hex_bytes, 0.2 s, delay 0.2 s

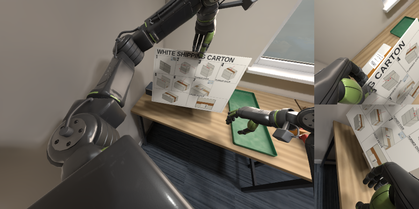R 343 406 241, -2 100 4, -46 -4 89, 40, tips 15 20 125, 21 74 126, 4 74 126, -13 75 122, -28 77 109. L 199 193 477, -5 100 -8, -52 -9 -85, 0, tips 15 -45 123, 18 -58 124, 5 -54 124, -12 -50 119, -27 -54 109. Base. Head 45 47. Camera 651, 0 74 68, 100 0 0

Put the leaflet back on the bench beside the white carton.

8027FB7FE8008008009518008008008008008008008008008008008008008008008048057FE800800800FFF8008008008008008008008008008008008008008008006F1790831800800
